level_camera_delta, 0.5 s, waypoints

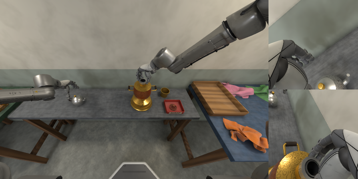R 62 430 501, 0 100 0, -74 0 67, 46, tips 14 20 134, 26 82 135, 7 84 135, -11 77 132. L -483 552 501, 0 100 0, -3 0 -100, 104, tips 9 10 133, 25 -111 135, 7 -113 135, -12 -113 132. Base. Head 0 46. Camera 683, 0 72 69, 100 0 0

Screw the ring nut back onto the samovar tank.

R498501501501631500485t502523495i498487498m500491498r500500500 L500500500t500499500i500499500m500500500r500500500 B500500500
